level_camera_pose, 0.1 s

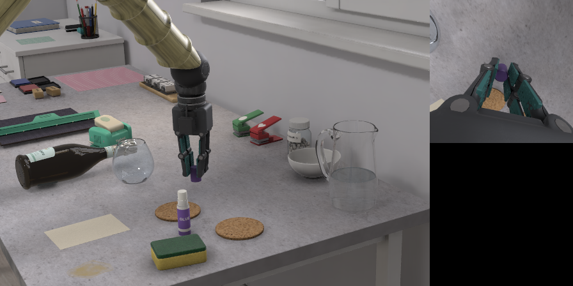R -71 565 1539, 0 100 0, 95 0 -30, 21. Camera 629, -1 31 95, 100 5 0
R482641635500600500595500470021

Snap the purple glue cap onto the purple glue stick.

R482631630500600500595500470013
